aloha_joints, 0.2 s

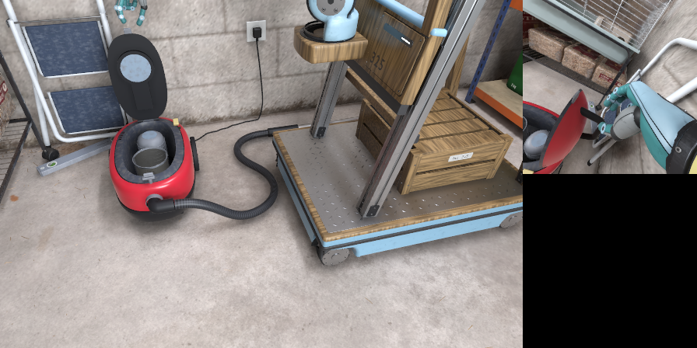R joints 24 54 -43 94 -78 -71 69, 825 -479 562, 25 21 -95, 97 -3 25, 32, tips 15 23 125, 24 70 125, 6 70 125, -10 40 66, -21 39 60. Torso joints 259. Camera 710 889 989, -18 -74 -65, -97 24 0
[0.413, 0.939, -0.744, 1.648, -1.362, -1.239, 1.209, 0.33, 0.015, 0.023, 0.125, 0.024, 0.070, 0.125, 0.006, 0.070, 0.125, -0.010, 0.040, 0.066, -0.021, 0.039, 0.060, 0.259]

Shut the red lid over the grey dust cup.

[0.431, 0.971, -0.730, 1.626, -1.343, -1.238, 1.193, 0.33, 0.015, 0.023, 0.125, 0.024, 0.071, 0.125, 0.006, 0.070, 0.126, -0.010, 0.040, 0.065, -0.021, 0.039, 0.060, 0.259]
